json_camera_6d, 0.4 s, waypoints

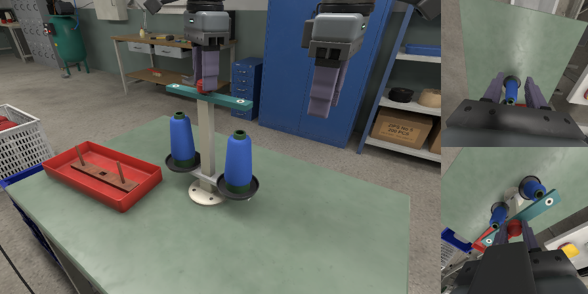R -30 -132 474, -3 86 51, 46 47 -76, 32. L 162 -69 367, 1 85 52, -58 43 -69, 46. Base. Camera 1171, -1 -85 -52
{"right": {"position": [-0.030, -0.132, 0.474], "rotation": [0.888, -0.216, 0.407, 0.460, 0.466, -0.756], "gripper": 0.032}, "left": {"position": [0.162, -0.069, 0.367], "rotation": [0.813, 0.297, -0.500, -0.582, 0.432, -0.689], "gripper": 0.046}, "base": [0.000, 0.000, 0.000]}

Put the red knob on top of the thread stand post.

{"right": {"position": [-0.030, -0.131, 0.476], "rotation": [0.995, -0.026, 0.093, 0.093, 0.523, -0.847], "gripper": 0.022}, "left": {"position": [0.163, -0.069, 0.368], "rotation": [0.814, 0.297, -0.500, -0.581, 0.433, -0.689], "gripper": 0.046}, "base": [0.000, 0.000, 0.000]}
